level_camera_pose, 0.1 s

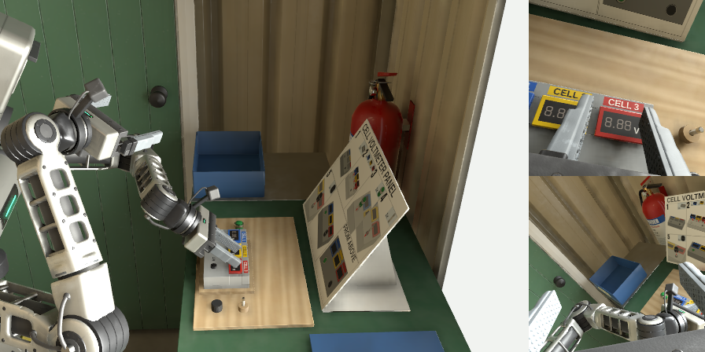R -221 416 915, 46 23 86, 79 33 -51, 110. L -50 801 1048, 75 66 4, 5 0 -100, 44. Camera 880, 1 50 87, 100 -2 0
R445604479546523586579533449110 L488700512575566504505500400044

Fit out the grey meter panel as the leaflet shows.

R444604479546523586580532449110 L487696523576565500500500400044
